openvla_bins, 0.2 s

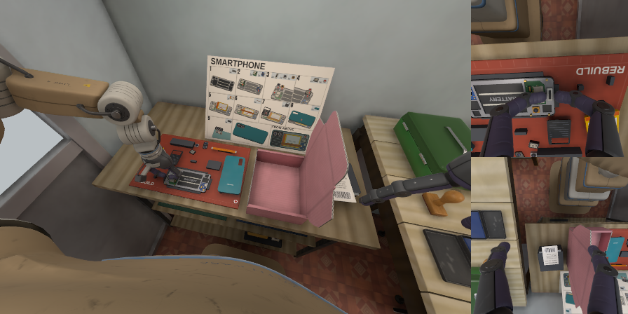R 290 84 267, 0 60 80, -97 -20 15, 126, tips 0 -74 146, 0 74 147. L -238 73 603, 1 59 81, -97 -18 14, 11, tips 0 15 129, 0 -12 130. Base. Camera 542, 0 -59 -80

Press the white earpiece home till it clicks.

128 128 128 128 128 128 255 128 128 128 128 128 128 128 127 126 128 128 128 21 128 127 128 128 127 128 128 128 128
